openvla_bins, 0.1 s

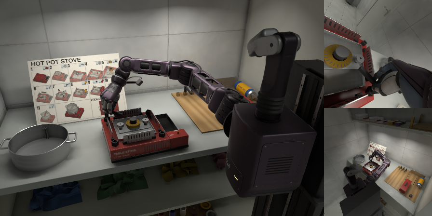R -213 14 1102, -20 83 52, -45 40 -80, 3, tips 13 31 105, 21 46 105, 5 47 105, -9 36 47, -18 35 42. Base. Camera 643, 1 -88 -47

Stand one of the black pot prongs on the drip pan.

128 128 128 128 128 128 28 128 126 128 128 130 128 128 130 128 128 128 128 128 128 128 128 128 128
